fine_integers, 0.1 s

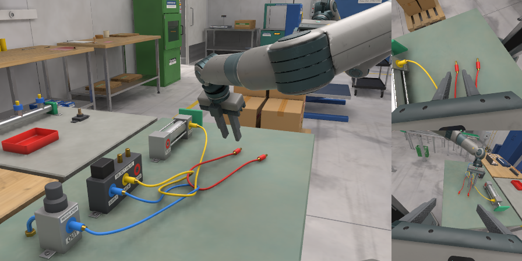R 442 -70 1148, 1 80 -60, 100 1 3, 128. L 567 283 930, -3 -50 -86, -100 6 0, 34. Camera 132 1232 1310, 48 -81 -33, -86 -51 0
44165,-7040,114832,-16512,-16936,-8501,12800,56699,28330,93009,18606,-19763,5032,3435

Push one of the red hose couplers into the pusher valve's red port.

44181,-7035,114828,-16533,-16925,-8498,12800,56709,27756,91701,18607,-19762,5032,3435
